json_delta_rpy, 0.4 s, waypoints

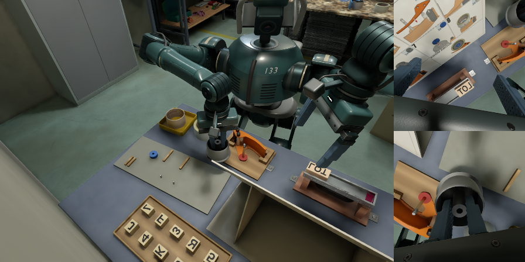R 425 3 965, 0 0 -100, 57 -82 0, 20. L 462 244 1128, 14 -22 -96, -84 -55 0, 110. Base. Camera 869 229 1513, -59 -40 -70, -49 87 -7

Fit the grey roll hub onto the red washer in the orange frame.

{"right": {"position": {"x": -39.7, "y": 31.5, "z": 21.1}, "rotation": {"roll": -0.2, "pitch": 0.1, "yaw": 13.6}, "grip": 0.12}, "left": {"position": {"x": 0.0, "y": 0.1, "z": 0.0}}, "base": {"forward": -0.1, "left": -0.1, "turn_left": 0.0}}
